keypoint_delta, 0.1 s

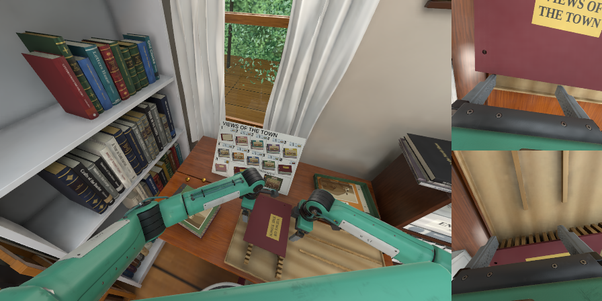R 302 725 282, -10 99 4, -38 0 -93, 110. L 119 724 357, 6 100 -2, -37 0 -93, 110. Base. Head -6 45. Camera 774, 1 71 70, 100 -2 0

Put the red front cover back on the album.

R497499502 L504500498 B500500500 E500501
